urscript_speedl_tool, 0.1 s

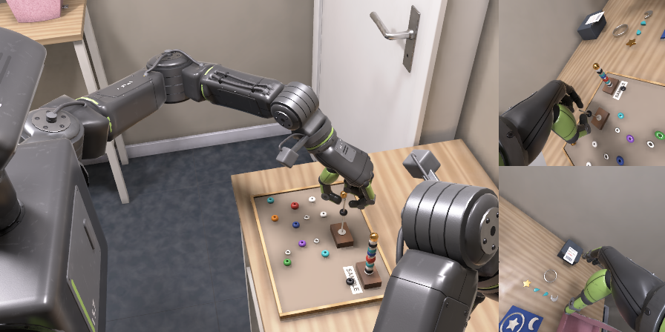R 249 548 338, 0 100 0, 99 0 17, 96, tips 15 -12 123, 21 106 124, 4 106 125, -13 107 122, -28 104 102. L 139 751 703, 1 100 0, -93 1 36, 6, tips 17 -30 106, 19 -57 108, 7 -44 64, -10 -42 57, -22 -41 52. Base. Camera 853, -4 67 74, 100 5 0

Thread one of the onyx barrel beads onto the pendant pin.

speedl(in_tool([-0.004, -0.001, 0.000, 0.00, 0.00, 0.00]), a=5) # right
rq_move(0) # right
set_thumb([0.000, 0.000, 0.000]) # right
set_index([0.000, 0.000, 0.000]) # right
set_middle([0.000, 0.000, 0.000]) # right
set_ring([0.000, 0.000, 0.000]) # right
set_little([0.000, 0.000, 0.000]) # right
speedl(in_tool([-0.046, 0.049, -0.052, 0.00, 0.00, 0.00]), a=5) # left
rq_move(209) # left
set_thumb([0.000, 0.000, 0.000]) # left
set_index([-0.004, -0.035, 0.003]) # left
set_middle([0.000, 0.005, 0.035]) # left
set_ring([0.000, 0.011, 0.020]) # left
set_little([-0.002, 0.005, 0.016]) # left
set_base([0.000, 0.000, 0.00])
